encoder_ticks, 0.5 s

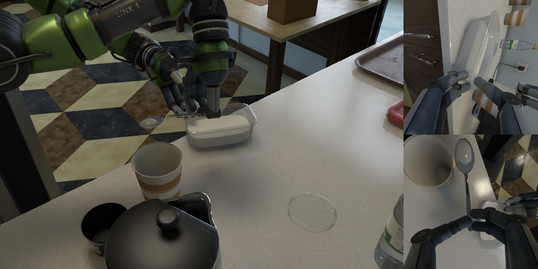R joints -28 8 98 -37 -111 -106, 452 -75 138, -18 1 -98, -46 88 10, 0, tips 0 -8 129, 12 8 131, -12 8 130. L joints -4 -23 87 121 -54 51, 406 42 59, 56 -62 -55, 37 -40 84, 6, tips 0 15 146, 12 -12 146, -12 -5 145. Torso joints 836. Camera 544 -625 534, -12 77 -63, 99 14 -2
1726,2143,3167,1626,789,847,0,0,-8,129,12,8,131,-12,8,130,2007,1782,3035,3430,1429,2623,6,0,15,146,12,-12,146,-12,-5,145,836

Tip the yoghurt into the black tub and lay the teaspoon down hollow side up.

1853,2025,3309,1622,834,738,0,0,-4,126,12,4,129,-12,5,129,2005,1783,3033,3432,1430,2620,0,0,10,144,12,-9,145,-12,-5,145,836
